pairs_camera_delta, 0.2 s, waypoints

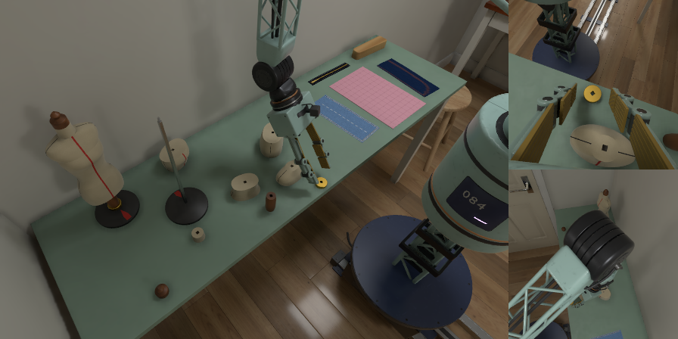R 199 -1 1001, 44 77 45, -61 63 -48, 65. Camera 858, 0 -61 -80

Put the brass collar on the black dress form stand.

position x=+10 y=+18 z=+10 rotation rx=+0.1 ry=-0.1 rz=+0.0
